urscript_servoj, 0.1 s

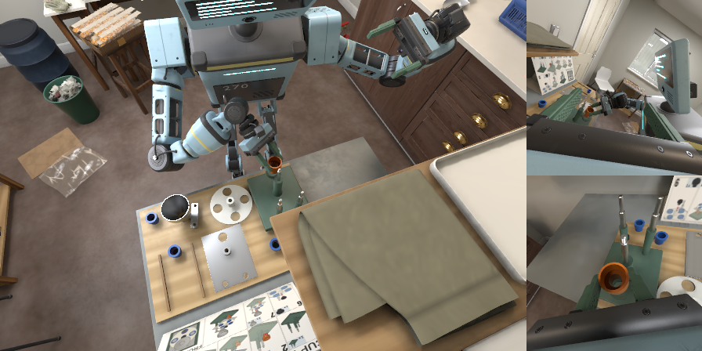R joints 81 17 -62 133 -150 95 48, 430 34 168, 58 47 -67, 64 -77 1, 47. L joints 49 64 36 119 -40 75 -2, 340 325 474, 31 -95 -7, -90 -31 31, 110. Torso joints 397. Base. Camera 849 -69 900, -46 7 -89, 17 99 0
servoj([1.4197, 0.2996, -1.0846, 2.3254, -2.6103, 1.6579, 0.8323]) # right
rq_move(146) # right
servoj([0.8614, 1.1157, 0.6211, 2.0706, -0.6981, 1.3064, -0.0326]) # left
rq_move(0) # left
set_torso([0.397])
set_base([0.000, 0.000, 0.0000])

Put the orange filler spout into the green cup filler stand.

servoj([1.4079, 0.3029, -1.0956, 2.3234, -2.6250, 1.6465, 0.8321]) # right
rq_move(160) # right
